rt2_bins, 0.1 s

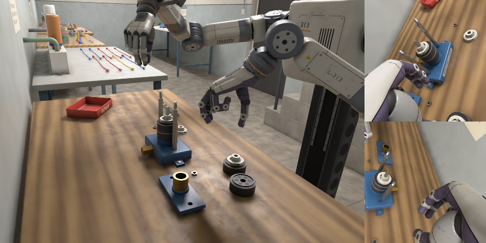R 660 -212 995, 0 1 -100, 74 67 0, 25, tips 15 27 124, 23 67 125, 6 67 126, -10 40 66, -22 39 60. L 596 92 895, 0 0 -100, -60 80 0, 64, tips 15 -7 125, 24 -86 125, 6 -86 125, -10 -40 62, -22 -39 56. Base. Camera 1021 542 1136, -51 -77 -38, -84 55 3

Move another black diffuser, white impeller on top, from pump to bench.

0 128 128 128 128 128 128 189 128 128 128 128 128 128 128 128 128 128 128 128 128 128 128 134 117 141 128 128 128 86 128 128 128 128 128 128 128 128 128 128 128 129 128 128 128 128 128 128
